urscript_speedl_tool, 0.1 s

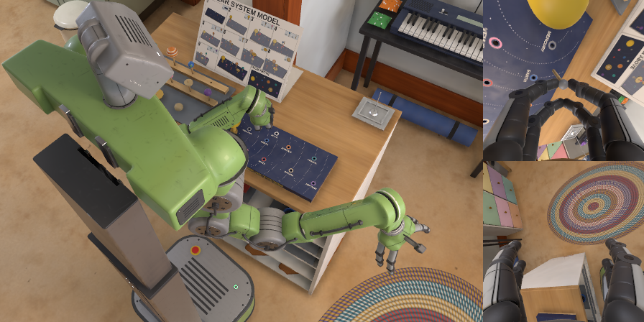R 398 1184 440, 42 91 -3, -68 29 -67, 126, tips 18 -74 147, 18 74 147, -18 74 147, -18 -74 147. L 44 1297 960, 20 90 40, 6 -41 91, 10, tips 18 13 145, 18 -14 145, -18 -5 146, -18 6 146. Base. Camera 2260, -3 85 52, 100 3 0

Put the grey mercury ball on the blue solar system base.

speedl(in_tool([0.000, 0.000, 0.000, 0.00, 0.00, 0.00]), a=5) # right
rq_move(0) # right
set_thumb([0.000, 0.000, 0.000]) # right
set_index([0.000, 0.000, 0.000]) # right
set_middle([0.000, 0.000, 0.000]) # right
set_ring([0.000, 0.000, 0.000]) # right
speedl(in_tool([0.053, 0.025, 0.002, -0.05, 0.26, -0.54]), a=5) # left
rq_move(255) # left
set_thumb([0.000, 0.000, 0.000]) # left
set_index([0.000, 0.000, 0.000]) # left
set_middle([0.000, 0.000, 0.000]) # left
set_ring([0.000, 0.000, 0.000]) # left
set_base([0.000, 0.000, 0.00])
